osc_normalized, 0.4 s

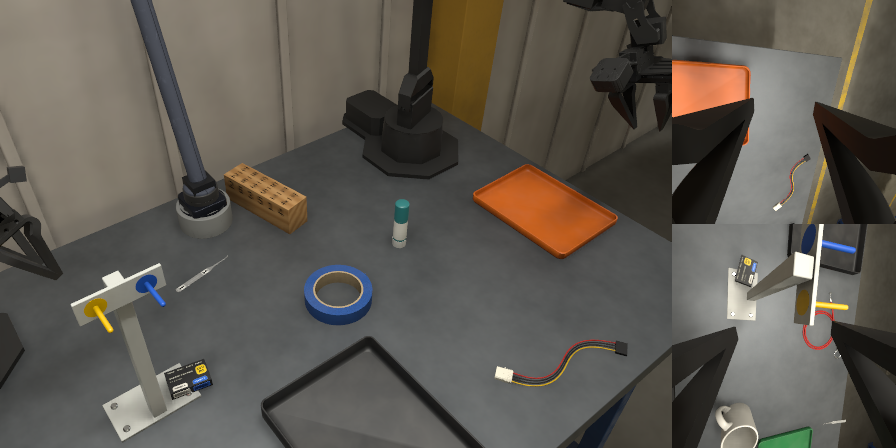R 296 -313 305, 34 34 -88, 91 13 40, 66. L 468 604 220, 35 9 -93, 93 5 36, 42. Camera 866 -344 777, -60 45 -66, 60 80 0

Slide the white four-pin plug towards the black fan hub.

[-0.030, 0.175, 0.028, -0.160, 0.046, 0.416, -1.00, 0.179, -0.204, -0.080, -0.126, 0.040, 0.294, -0.28]
